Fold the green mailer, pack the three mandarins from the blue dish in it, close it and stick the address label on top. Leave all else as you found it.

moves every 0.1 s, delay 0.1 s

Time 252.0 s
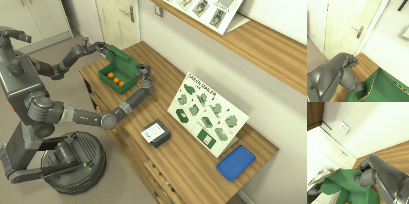C550 R475731518429515569570500572000t516537624i522549625m504550626r488561620l472549610e435740416 L420732564587549503503500400061t513490624i521414625m504414626r488413622l473412609e322763541

L507499501499519498500
L507500500498519496500t504504500
L507500500498518494500
L507500499497518493500
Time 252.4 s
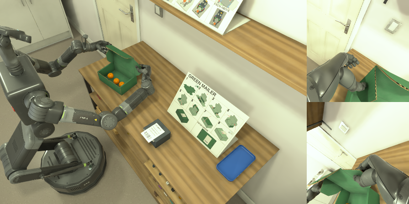C550 R475731518429515569570500572000t516537624i522549625m504550626r488561620l472549610e435740416 L424732563586545476473499404064t514493624i521414625m504414626r488413622l473412609e314761548

L506500499497517493500t504502500e484491513
L506500499497517492500t504501500
L507501498496516491500
L507501497494516491500t503500500
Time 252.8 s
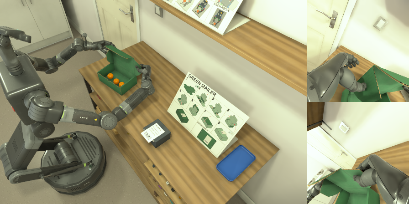C550 R475731518429515569570500572000t516537624i522550625m504550626r488561620l472549610e435739416 L426733563582536456453500412065t515494624i521414625m504414626r488413622l473412609e309758552

L506500496493515490500t503499500
L506500497492514490500t502498500
L506501497492513490500
L504499497494509493500t502498500
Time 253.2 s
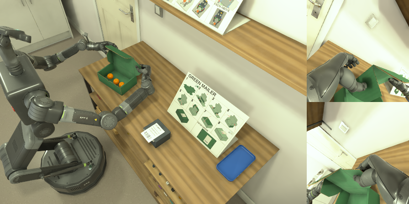C550 R475731518429515569570500572000t516537624i522550625m504550626r488561620l472549610e435739416 L429733561575520436435499424065t516494624i521414625m504414626r488413622l473412609e306754556

L502499498497504496500t501497501
L500498498
L499499498500500500500
Rt502522491m501494497l500498499 Lt501497500
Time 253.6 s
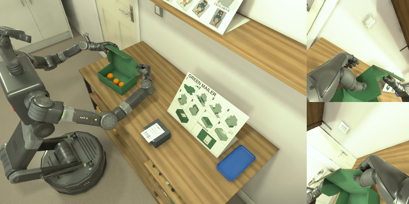C550 R475731518429515569570500572000t516537624i522550625m504550626r488561620l472549610e435739416 L430733561571513431431500428063t516493625i521414625m504414626r488413622l473412609e307754556

L500499499
L500498498t500497500i500505500m500505500r500504500l500503500
L501497496t500496500r500505500l500504500
L501497494t500496500i500505500m500505500r500505500
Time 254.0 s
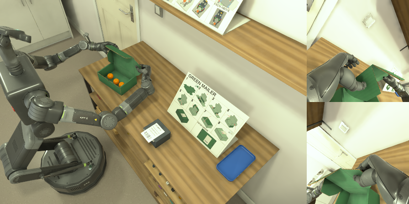C550 R475731518429515569570500572000t516537624i522550625m505550625r488561620l472549609e435739416 L430732560571514431431500428057t515491625i521418625m504418626r488417622l473415610e307754556

L501498492t500496500i500505500m500505500r500505500l500503500
L501499490t501496500i500505500m500505500r500505500l500503500
L502499489t501496500i500505500m500505500r500505500l500503500
L503499488t501501500i500505500m500505500r500505500l500503500
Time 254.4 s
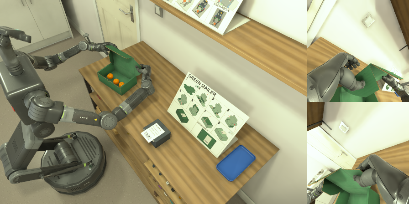C550 R475731518429515569570500572000t516537624i522550625m505550625r488561620l472549609e435739416 L430732558571514431431500428048t514487624i521423625m504423626r488422622l473418610e307754556

L506499489i500505500m500505500r500505500l500503500
L508500489i500505500m500505500r500505500l500503500
L509499490i500505500m500506500r500505500l500503500
Rm500494496l502499499 L508499492i500505500m500506500r500505500l500503500
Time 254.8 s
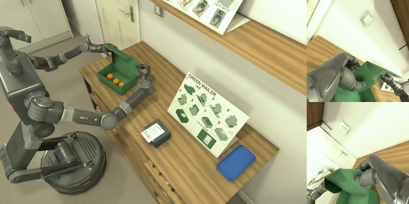C550 R475731518429515569570500572000t516537624i522550625m505550625r488561620l472549609e435739416 L433732554571514431430500428044t514489624i521429625m504429626r488428622l473422610e309755555

L507499494i500505500m500506500r500505500l500503500
L506499495i500505500m500506500r500505500l500503500
L505499496i500505500m500506500r500505500l500503500
L504499498i500505500m500506500r500505500l500504500
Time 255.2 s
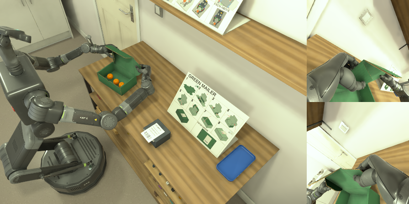C550 R475731518429515569570500572000t516537624i522550625m504550625r488561620l473549609e435739416 L436732552571514431430500428038t514489624i521435625m504436626r488434622l473426610e312756553

L503499500i500505500m500506500r500505500l500504500
L502499502i500505500m500506500r500505500l500504500
Rm500494497l501500500 L502499502i500506500m500506500r500505500l500505500
L501499502i500506500m500506500r500505500l500505500
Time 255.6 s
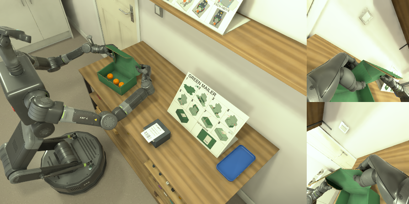C550 R475731518429515569570500572000t516537624i522550626m504550625r488561620l473549609e435739416 L437732552571514431431500428032t514489624i521441626m504444626r488440622l473431610e314755553

Li500506500r500505500l500506500
Lt501494500m500501499r500506500l500507500
Lt501487499i500503498m500501498r500508500l500511500
Rl499500500 Lt501479498i499506497m500503498l500513500
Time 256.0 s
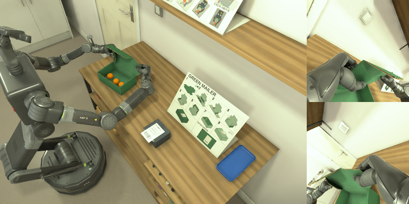C550 R475731518429515569570500572000t516537624i522550626m504550625r488561620l473549609e435739416 L438732553571514431431500428023t515486624i521448625m504448625r488448622l472440610e314755553

Lt502474495i499510495m500505497
Lt501480496i499510495m500506497r501505497
Lt501484496i499513495m501510497r501506497l501503499
L499498499i499513496
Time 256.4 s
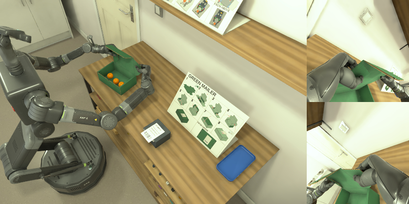C550 R475731518429515569570500572000t516537624i522550626m504550625r488561620l472550609e435740416 L438732553571514431431500428005t515472623i521451623m504451623r488452621l472450610e314755553

Lt501484496i499513496m501509498r500504498
Lt501481495i498513495m500508497
hold
hold
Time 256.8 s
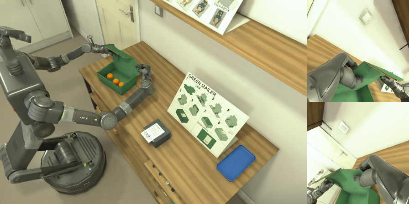C550 R475731518429515569570500572000t516537624i522550626m504550625r488561620l472550609e435739416 L438732553571514431431500428004t516474624i522455624m506455625r488455620l473451609e314755553

Rt501518493i498489496m501495498l500499500
Rt500508498i499495499m500498499 Li496510495r501501500
R499499499t500499500i500501500m500501500l500501500
Rt500499500r500501500l500502500
Rt500498500i500502501m500502500r500503500
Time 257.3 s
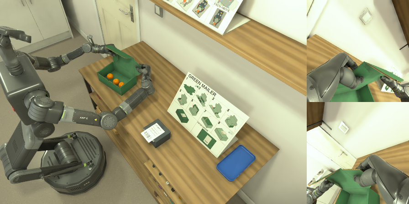C550 R475731518429515569570500572000t516536624i521551626m504551626r488561620l472550609e435739416 L438732553571514431431500428004t515474624i520455624m506455625r488455620l473451609e314755553

Ri500502500m500502499r500504500l500503500
Rt500496500i500504500m500505500r500505500l500505500
Rt500491500i500513501m500511500r500511501l500511500
Rt500486500i500515500m500516500r500512501l500514500 Lm499507495
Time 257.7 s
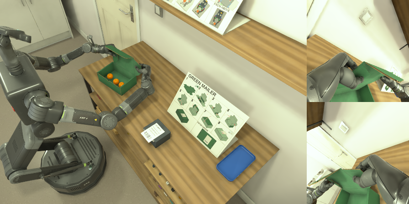C550 R475731518429515569570500572010t516531624i521557626m504557625r488568621l472557609e435739416 L438732553571514431431500428004t515474624i519455624m506455625r488455620l473451609e314755553

Rt499483500i500515500m500519500r500514502l499519500
Rt499482500i500515499m500519500r500516501l498520500
Rt500483500i500519499m500515500r500516500l499520500
Rt500490500m500511500r500513499l501513500 Lt501479493m498508495r499500500
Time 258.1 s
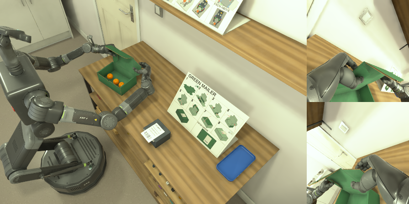C550 R475731518429515569570500572047t515513625i521574626m504578625r488585622l471578610e435739416 L438732553571514431431500428004t515474624i519455624m507455624r488455620l473451609e314755553

Rt500497500r500506499
Rt500501500r500501500
Rr500497500
Rr500496500 Lt502479494m500507496r501501500
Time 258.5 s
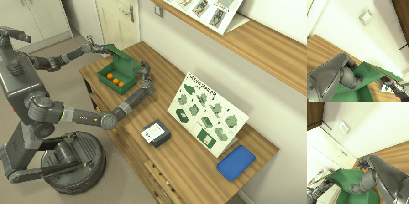C550 R475731518429515569570500572063t515507624i521586625m504585625r488593622l472588610e435739416 L438732553571514431431500428004t515474624i519455624m504455624r487455621l473451609e314755553

Rr500496500l500501500
R501498498r499496500
R509498490499500499500r499496500 Li500510496m499509495
R519498480r500497500l500499500
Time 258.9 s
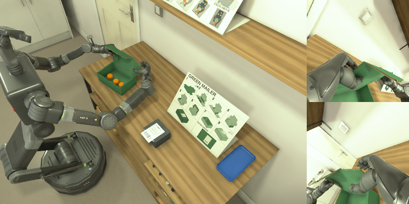C550 R476731518429515569570500572063t515508624i521586625m504586625r488588622l473588609e435739416 L438732553571514431431500428004t515474624i519455624m507455624r488455621l473451609e314755553

R524499474498502498500
R523499474496504497500e508489487 Li499507497m501507496
R517500479494507496500l500500499e505494480
R511500485493511496500l500500499e502499474 Li498505498m501505497
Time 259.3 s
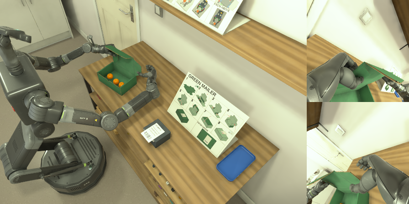C550 R486731507433521571573501568063t515508624i521586625m504586625r488586622l474584611e438735411 L438732553571514431431500428004t515475624i522456624m503456624r488455621l473451609e314755553

R506501490492515496500l500500499
R503501491492517495500l498506498
R502501492492517495500l498507498 Li499507497m502506496
R502502493491517495500
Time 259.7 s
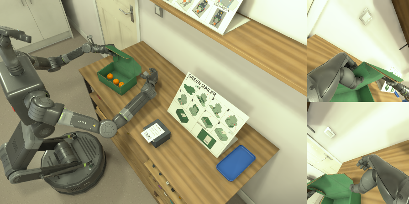C550 R489733504450532580585503552063t515508625i521586625m504586625r488586622l474582611e438736401 L438732552571514431431500428004t515474624i521455624m503455625r488455621l473451609e314755553

R502502494491517495500
R502502495492517495500
R502501495493518496500l500500499
R502500496495518497500
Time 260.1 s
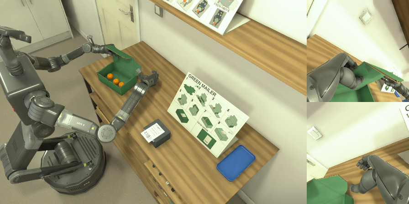C550 R491735502472545585595501530063t515508625i521586625m504586625r488586622l473584611e438732391 L438732552571514431431500428004t515474624i522455624m503455624r488455621l473451609e315755553

R502499498497519498500 Lm502507496
R503500499499519499500l498506498
R504499500501520499500l498507498
R504498501502520499500 Lm501508495
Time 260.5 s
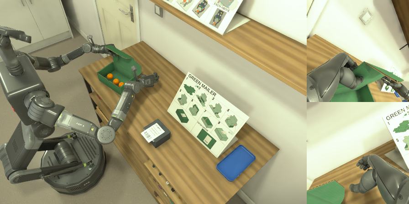C550 R493735501497549587600500504063t515508625i521586625m504586625r488586622l474582611e437734390 L438732552571514431431500428004t515474624i522455624m504455624r488455621l473451609e315755553

R503498502502520499500
R503498502502520499500
R503498502503521499500l500500499
R504498502503520499500e493513527
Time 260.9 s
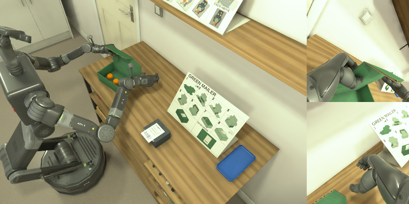C550 R496735502522546586597499476063t515508625i521586625m504586625r488586622l473584611e434742397 L438732552571514431431500428004t515474624i522455624m505455624r488455621l473451609e315755553

R504499503503520499500e494510528 Li498506497m500509494
R503499503503520499500l498506498e494507530
R502499503502517500500l498507498
R502498502502513500500
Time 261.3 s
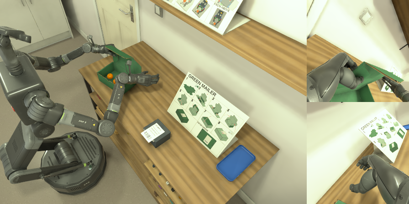C550 R499734503546542579587499450063t515508625i521586625m504586625r488586622l474582611e431747408 L438732553571514431431500428004t515474624i521455624m504455624r488455621l473451609e315755553

R501499500501508500500
hold
hold
hold
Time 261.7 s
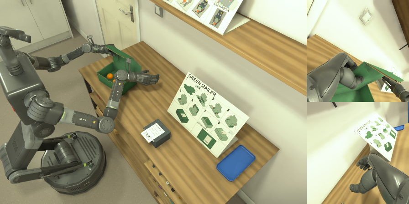C550 R499734503553541575582500442063t515508625i521586625m504586625r488586622l473584611e430748414 L438732553571514431431500428004t515474624i520455624m504455624r488455621l473451609e315755553

hold
R494499505
R489499510
R487499512
R489498509
R490499506
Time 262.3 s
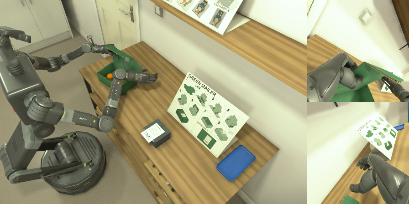C550 R496734506553541575582500442063t515508625i521586625m504586625r488586622l473584611e429748417 L438732553571514431431500428004t515474624i520455624m504455624r488455621l473451609e314755553

R491499505
R490499502500502500500
R489499498500504500500
R488499496500505500500t499494499e498502504
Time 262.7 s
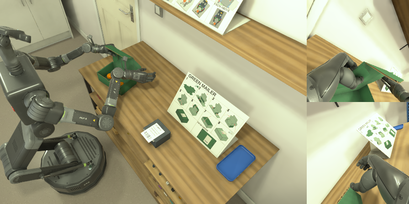C550 R493734508554541574581500441058t515513625i521586625m504586625r488586622l473584611e427749419 L437732553571514431431500428004t515475624i520455623m504455624r488455621l473451609e314755553

R487499495500506500500t499492499e498502505 Lt501478493m501508495
R486499495500507500500t499490499
R485499494500507500500t499488499
R483499494500506499500t499487499l500500499
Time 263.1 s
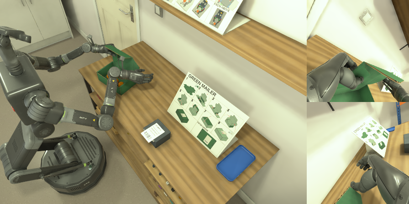C550 R490734505560541569575500434056t515515624i521586625m504586625r488586622l473584611e426751420 L437732553571514431431500428004t515475624i520455623m504455624r488455621l473451609e314755554

R484499495500505499500t499486499
R488499498500503500500t499485499
Rt500487499l499506498
Rt500490499
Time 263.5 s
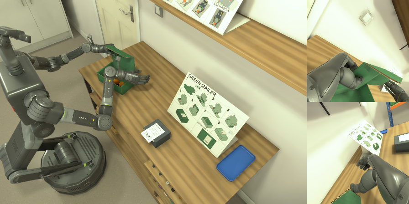C550 R485734502565541565571500429063t514508624i521586625m504586625r488586622l474581611e424752421 L437732553571514431431500428004t515475624i520455623m504456624r488455621l473451609e314755554

Rt501494500
Rt501497500
Rt501499500
R495499499t501501500
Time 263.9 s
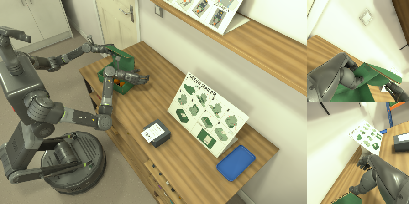C550 R485734502565541564570500429069t514502624i521586625m504586625r488586622l474584611e424752422 L437732553571514431431500428004t515475624i520455623m504456624r488455621l473451609e314755554

R490499498t501501500
R485499497500499500500t501501500
R483499498500497500500t500501500e499502495
R484499500500494500500t500501500
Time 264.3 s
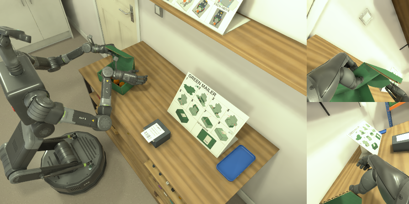C550 R481734502564541565571500430065t515505624i521586625m504586625r488586622l474584611e424754421 L438732553571514431431500428004t515475624i520455623m504456624r488455621l473451609e314755553

R487499503500491500500t500501500
R489499506500488500500
R490498508500485500500
R492497509499482500500
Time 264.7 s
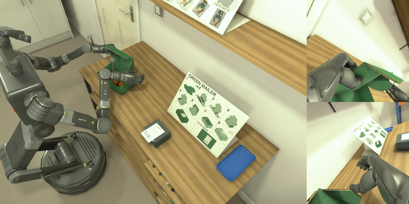C550 R475734504555541573580500440063t515508624i521586625m504586625r488586622l474584611e424754417 L438732553571514431431500428004t514475624i520455623m504455624r488455621l473451609e314755553

R495496508498481500500
R498495507497481501500t500499500e512489481
R500494507497481501500t501499500e513486482
R501493507497481501500e513485483
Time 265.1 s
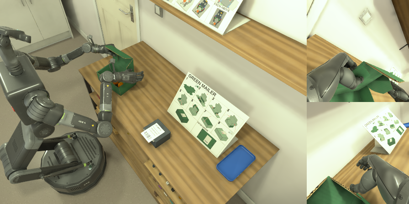C550 R473733508533544584593499463062t514508624i521586625m504586625r488586622l474584611e426753410 L438732553571514431431500428004t515475624i520455623m504455624r488455621l473451609e315755553

R501494507497481501500
R501496507497481501500
R500498508498481501500
R501498508498481500500
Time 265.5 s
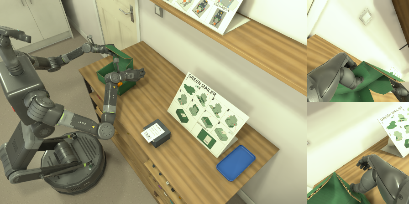C550 R473732511509548587599500490060t514510624i521586625m504586625r488586622l474584610e431747403 L438732553571514431431500428004t515475624i520455624m504455624r488455621l473451609e314755553

R500498508499481500500t502496500l499500500
R500499508500481501500t502495500
R499500507501481501500t503494500
R499499507503481502500l499506498e509484494
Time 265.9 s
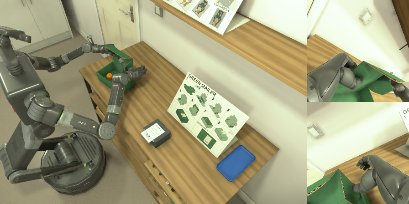C550 R473732515482549586598500520060t514510624i521586625m504586625r488586622l474582611e436739399 L438732553571514431431500428004t514475624i520455623m504455624r488455621l473451609e314755553

R499500507505482502500t503494500e508485496 Lt502477493m501509495r499500500
R499500507506482503500e506489501
R498500507507482503500
R498499508508483504500l500500499
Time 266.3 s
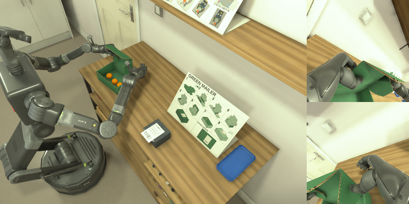C550 R472732517462543582591501542064t514507624i521586625m504586625r488586622l474584610e438735398 L438732553571514431431500428004t515474624i520455624m505455624r487454621l473451609e314755554

R497499508508484505500t503498500
R496500507508484506500t504499500
R495501507509485507500l498506498
R495501507510486508500t504501500
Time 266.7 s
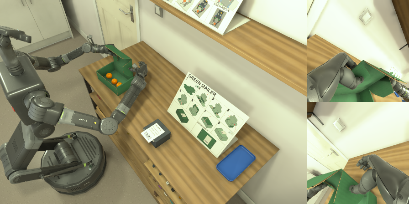C550 R471732520441530575578501562066t515505624i521586625m504586625r488586622l474581611e437737405 L438732553571514431431500428004t515474624i520455624m505455624r487454621l473451609e314755554

R494501507510486508500
R495500506508489507500t503502500
R496499503504494504500t503502501
Rt502503501l500500499
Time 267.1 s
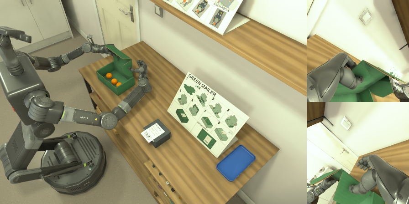C550 R469732522426514566566500575065t516505624i521586625m504586625r488586622l473584611e435740416 L438732553571514431431500428004t515474624i520455624m505455624r487454621l473451609e314755554

R497498500500500500500t502503501
Rt502503500
R498499500t502503500l498506498
Rt502503500l498507498 Lt502477493i500505498m501510493
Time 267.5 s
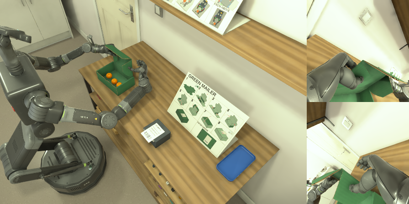C550 R469732522425514565566500575064t515507625i521586625m504586625r488586622l474581611e435740417 L437732553571514431431500428004t515474624i520455624m505455624r487454621l473451609e314755554

Rt501503500i500497500m500498500r500498500l498507498
R496499500t500505500i500494500m500495500r500495500l499503498
R494500501t500505500l499502499 Lm502509494
R492500501t500505500i500494500m500495500r500495500l499502499
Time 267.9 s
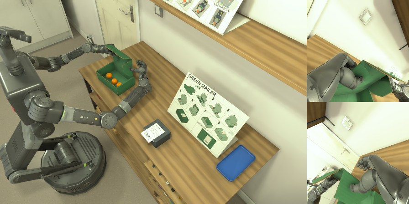C550 R468732522425514565566500575058t515509624i521582625m504583625r488583622l473584611e435740417 L438732553571514431431500428004t515474624i521455624m503455624r487454621l473451609e314755554

R491500501t500505500i500495500m500495500r500495500l499503498
R490500501t501505500i500495500m500495500r500495500l499503498
R488499502t501499500i500495500m500495500r500495500l499508498
R488499505i500496500m500495500r500495500
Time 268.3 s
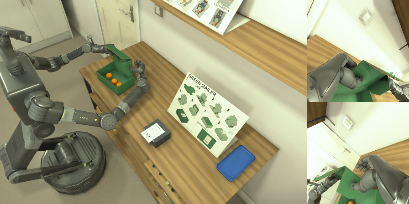C550 R466732523426513565566500575046t514515624i521576625m504577625r488577622l473583611e434741416 L437732553571514431431500428004t515474624i522455624m503455624r487454621l473451609e314755554

R488500507i500496500m500495500r500495500
R489500509i500496500m500495500r500495500
R489500509i500496500m500495500r500495500
R491499507i500496500m500495500r500495500
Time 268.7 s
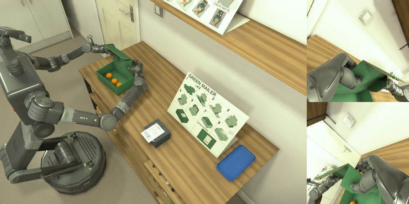C550 R462732526425514565566500575044t515511624i521571625m504570625r488571622l472590609e433743416 L437732553571514431431500428004t515474624i522455624m503455624r487454621l473451609e314755554

R493500505i500496500m500495500r500495500
R496499504i500496500m500495500r500495500
R497499505i500496500m500495500r500495500
R500498504i500496500m500495500r500495500
